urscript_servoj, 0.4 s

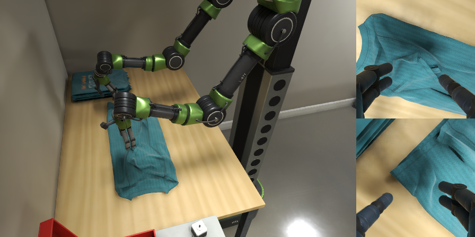R joints -1 31 71 -25 -79 -141, 668 -255 919, -16 0 -99, -76 64 12, 68, tips 0 -43 146, 12 42 147, -12 42 146. L joints 3 25 89 41 -103 114, 620 182 983, -1 0 -100, 23 -97 0, 68, tips 0 43 145, 12 -42 147, -12 -42 147. Torso joints 679. Base. Camera 629 953 1716, -22 -74 -64, -96 28 1
servoj([-0.0190, 0.5336, 1.2424, -0.4407, -1.3872, -2.4666]) # right
rq_move(118) # right
set_thumb([0.000, -0.043, 0.146]) # right
set_index([0.012, 0.042, 0.147]) # right
set_middle([-0.012, 0.042, 0.146]) # right
servoj([0.0598, 0.4447, 1.5600, 0.7110, -1.7949, 1.9873]) # left
rq_move(117) # left
set_thumb([0.000, 0.043, 0.145]) # left
set_index([0.012, -0.042, 0.147]) # left
set_middle([-0.012, -0.042, 0.147]) # left
set_torso([0.679])
set_base([0.000, 0.000, 0.0000])

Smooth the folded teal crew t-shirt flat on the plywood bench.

servoj([-0.0569, 0.5236, 1.2091, -0.5921, -1.4200, -2.1320]) # right
servoj([-0.0169, 0.4887, 1.3801, 0.6786, -1.6374, 1.9546]) # left
rq_move(115) # left
set_middle([-0.012, -0.043, 0.147]) # left
set_base([0.000, 0.000, -0.0001])
